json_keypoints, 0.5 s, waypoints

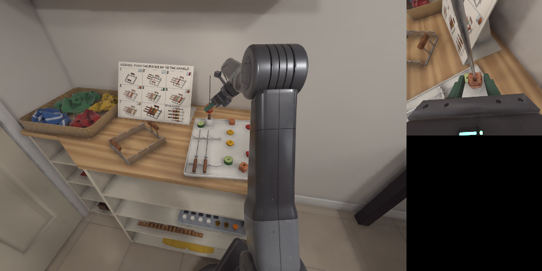R 503 518 239, -11 66 -74, 99 16 0, 44. Base. Head 40 39. Camera -103 57 673, 60 49 -63, 64 -77 0
{"arm": {"points": [515.8, 438.4, 327.7, 471.0, 512.7, 238.8, 534.3, 522.9, 238.5]}, "base": [0.0, 0.0, 0.000], "head": [0.691, 0.681]}

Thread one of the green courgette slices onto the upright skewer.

{"arm": {"points": [517.4, 418.5, 331.6, 469.1, 492.7, 242.6, 541.4, 503.6, 242.6]}, "base": [0.5, -0.5, -0.001], "head": [0.689, 0.681]}
